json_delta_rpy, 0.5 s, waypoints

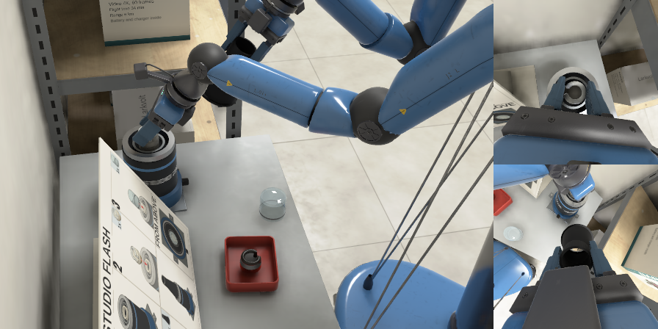R 535 -88 297, 53 13 -84, 79 -45 43, 52. L 711 25 175, 59 -5 -81, -9 -100 0, 40. Camera 446 1050 1029, 4 -74 -67, -100 -8 3

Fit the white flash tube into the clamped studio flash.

{"right": {"position": {"x": -0.1, "y": 0.7, "z": 0.4}, "rotation": {"roll": 0.0, "pitch": 0.3, "yaw": 0.7}, "grip": 0.46}, "left": {"position": {"x": -0.8, "y": 0.3, "z": -10.4}, "rotation": {"roll": 0.1, "pitch": 0.3, "yaw": -0.3}, "grip": 0.32}}
